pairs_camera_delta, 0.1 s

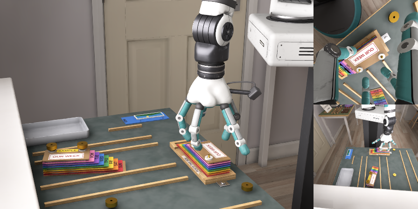R 119 76 1025, 0 94 34, -94 12 -32, 73, tips 0 -45 147, 107 -35 135, 26 36 147, -26 36 147, -113 -37 129. Base. Camera 1264, 0 -94 -34

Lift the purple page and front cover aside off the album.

position x=+0 y=+9 z=+4 rotation rx=+0.0 ry=-0.2 rz=-0.1 grip=-1 thumb thumb_x=+0 thumb_y=+0 thumb_z=+0 index index_x=+3 index_y=-1 index_z=-3 middle middle_x=+0 middle_y=+0 middle_z=+0 ring ring_x=+0 ring_y=+0 ring_z=+0 little little_x=-1 little_y=+0 little_z=-1 | base forward=+0 left=+0 turn_left=+0.0
